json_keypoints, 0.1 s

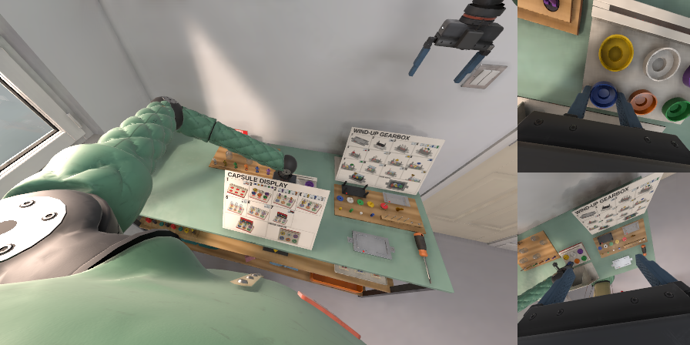R 851 -254 594, 0 0 -100, 0 -100 0, 110. L 643 102 36, 0 0 -100, 17 -99 0, 46. Base. Head 22 52. Camera 136 27 838, 56 23 -79, 37 -93 0
{"right": {"points": [850.7, -254.4, 713.9, 850.7, -189.5, 593.8, 850.6, -319.5, 593.9]}, "left": {"points": [643.3, 102.0, 156.1, 648.5, 69.7, 36.1, 637.5, 134.6, 36.2]}, "base": [0.0, 0.0, 0.000], "head": [0.384, 0.906]}

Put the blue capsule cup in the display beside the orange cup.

{"right": {"points": [851.1, -254.5, 713.6, 851.1, -189.6, 593.5, 851.0, -319.6, 593.6]}, "left": {"points": [644.0, 102.2, 155.0, 650.0, 64.5, 34.9, 637.2, 140.3, 35.1]}}
